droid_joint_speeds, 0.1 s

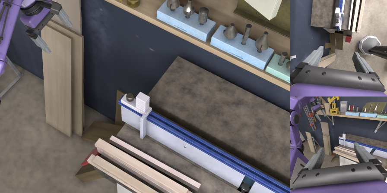R joints 137 68 92 113 129 63 -40, 387 -98 1444, 29 90 -33, 96 -26 14, 94. L joints 160 -10 -74 80 87 -123 110, 381 496 1391, 36 -10 -93, -71 -67 -20, 94. Torso joints 801. Camera 436 -423 2422, 13 53 -84, 98 -21 2

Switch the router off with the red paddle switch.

[0.01, -0.01, 0.00, -0.01, 0.00, 0.01, 0.00, 0.00, -0.13, 0.63, 0.39, 0.10, -0.30, 0.77, -1.05, 0.00, -0.004]
